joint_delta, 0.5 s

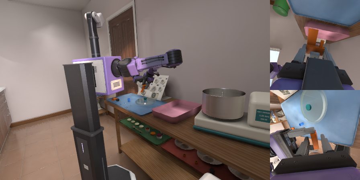R joints 121 74 52 129 91 55 51, 434 -166 221, 19 53 -83, -28 -78 -56, 40. L joints 90 16 78 86 -25 -50 125, 438 -158 220, -28 -77 -57, 94 -34 0, 57. Torso joints 802. Base. Camera -638 -767 463, 81 54 -22, 54 -84 -7

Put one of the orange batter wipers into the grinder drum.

R499499501497505501490460 L500500499500499502501515 B500500500
